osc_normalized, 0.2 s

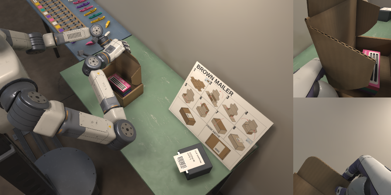R 571 -5 1039, 67 13 -73, 72 15 68, 0, tips 15 40 124, 18 53 125, 5 52 124, -12 51 122, -28 53 110. L 563 86 838, -37 -34 -87, -68 73 0, 96, tips 15 12 123, 21 -105 124, 4 -107 125, -12 -107 122, -28 -104 102. Base. Camera 59 -784 1927, 38 45 -81, 76 -65 0

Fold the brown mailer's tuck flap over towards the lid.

[-0.053, -0.008, -0.042, 0.062, -0.305, -0.001, 1.00, 0.000, 0.000, 0.000, 0.000, 0.000, 0.000, 0.000, 0.000, 0.000, 0.000, 0.000, 0.000, 0.000, 0.000, 0.000, 0.000, -0.001, 0.003, 0.000, 0.000, 0.000, -1.00, 0.000, 0.000, 0.000, 0.000, 0.000, 0.000, 0.000, 0.000, 0.000, 0.000, 0.000, 0.000, 0.000, 0.000, 0.000, 0.000, 0.000, 0.000]
